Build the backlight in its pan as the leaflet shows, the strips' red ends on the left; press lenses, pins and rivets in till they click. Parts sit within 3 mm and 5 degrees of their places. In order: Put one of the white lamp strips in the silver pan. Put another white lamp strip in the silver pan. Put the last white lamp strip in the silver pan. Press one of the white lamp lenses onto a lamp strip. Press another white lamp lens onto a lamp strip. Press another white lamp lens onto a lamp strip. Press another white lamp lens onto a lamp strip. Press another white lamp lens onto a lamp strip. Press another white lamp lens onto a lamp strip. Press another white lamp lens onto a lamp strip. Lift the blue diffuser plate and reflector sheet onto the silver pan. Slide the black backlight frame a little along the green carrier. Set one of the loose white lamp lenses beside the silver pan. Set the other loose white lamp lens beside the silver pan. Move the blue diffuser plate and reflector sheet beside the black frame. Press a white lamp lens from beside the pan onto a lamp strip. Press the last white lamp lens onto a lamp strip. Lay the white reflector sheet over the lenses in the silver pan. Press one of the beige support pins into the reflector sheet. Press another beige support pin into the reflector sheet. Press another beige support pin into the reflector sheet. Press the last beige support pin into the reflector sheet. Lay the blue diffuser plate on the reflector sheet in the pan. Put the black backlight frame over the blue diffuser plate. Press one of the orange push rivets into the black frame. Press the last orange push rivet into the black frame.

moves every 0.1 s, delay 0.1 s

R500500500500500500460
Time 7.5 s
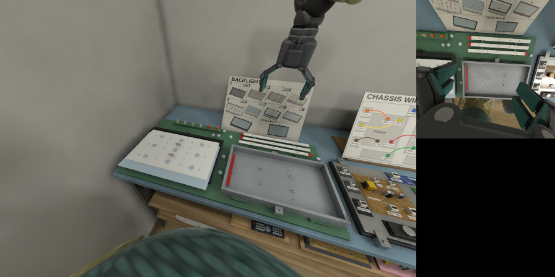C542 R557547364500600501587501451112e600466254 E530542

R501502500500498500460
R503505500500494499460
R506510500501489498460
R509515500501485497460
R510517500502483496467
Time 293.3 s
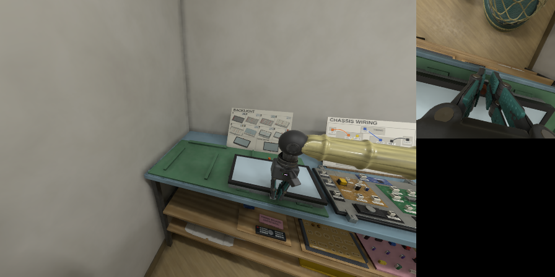C527 R566612353499600501405499530013e668552288 E492527

hold
hold
hold
hold
R499500502
R499500504
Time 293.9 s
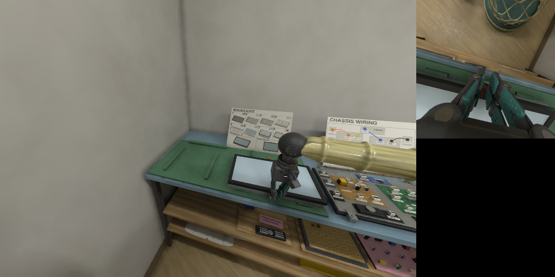C527 R566614352500600501405500530013e668552288 E492527

R499501506
R500501506
R500501504
R500501501
R499502500
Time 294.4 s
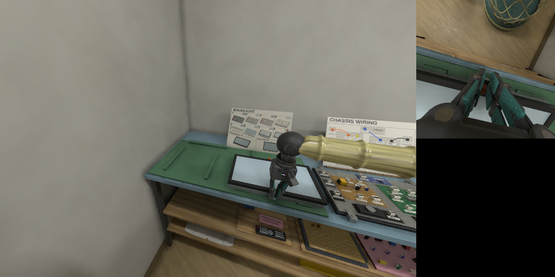C527 R566614355500600500405500530013e667551290 E492527

R499504500
R500505500
R500505500
R500505499
R499505499
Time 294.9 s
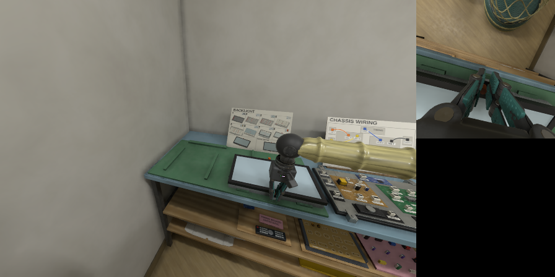C527 R566616355500600501405500530013e667552290 E492527

R499504500
R499504500
R499506500
R499508500499500500500
R499508500
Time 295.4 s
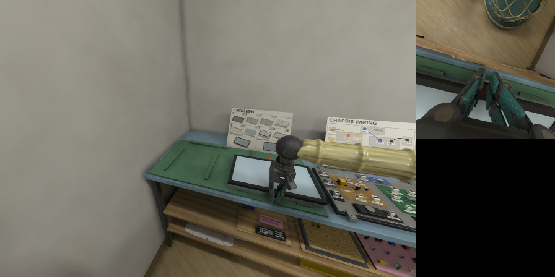C527 R566618355500600501405500530013e667552290 E492527

R500500500500500500500
hold
R499499500
hold
hold
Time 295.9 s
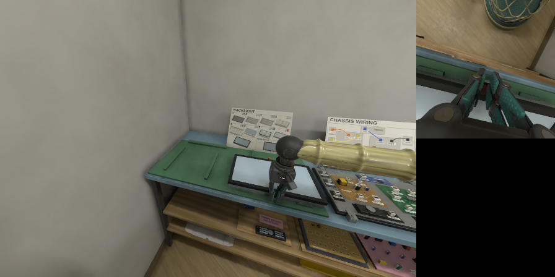C527 R566618355500600501405500531013e667552290 E492527

hold
R499499500499500500510
R499499500499500500509
hold
hold
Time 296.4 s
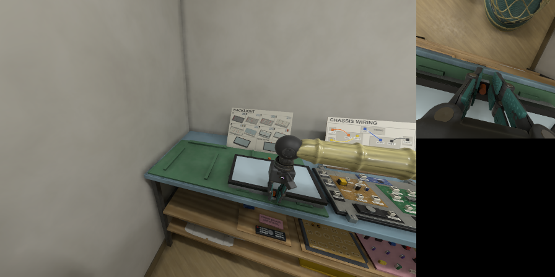C527 R566618355501600500405500531022e667551290 E492527

hold
R499494500
R499485500500500500540
R500474499500500500540
R501467498500502500540
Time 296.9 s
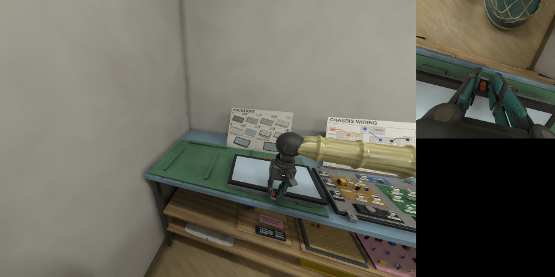C527 R566613355500600500405500531034e666550290 E492527

R504463493500507500525
R507464487500512500500
R508466483500515500500
R508469483499515499500
R507476487499512499500
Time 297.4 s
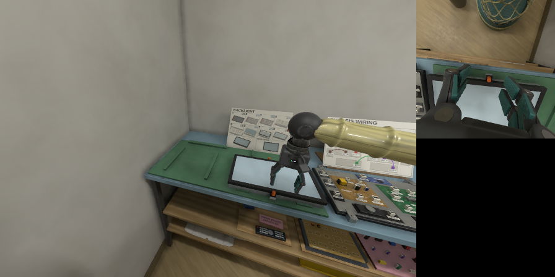C527 R569594349500600501412499548070e669549284 E492527

R504484492499509500500
R502492496
R500497498
R499500499500500499500
R499500500
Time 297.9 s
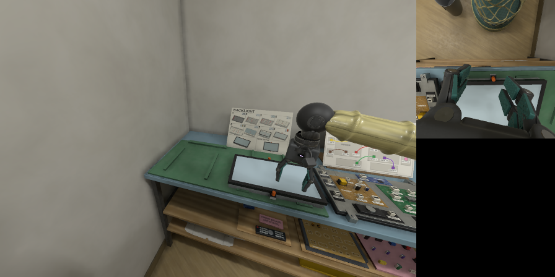C527 R571588346500600500418500557070e670550280 E492527

hold
hold
hold
hold
hold
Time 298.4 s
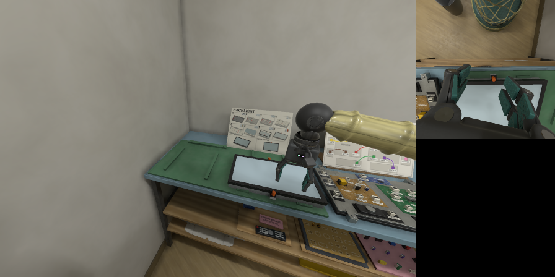C527 R571588346500600500418500557070e670549280 E492527

hold
hold
hold
hold
hold
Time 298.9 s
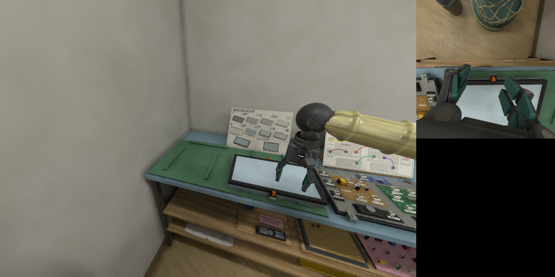C527 R571588346500600500418500557070e670549280 E492527

done
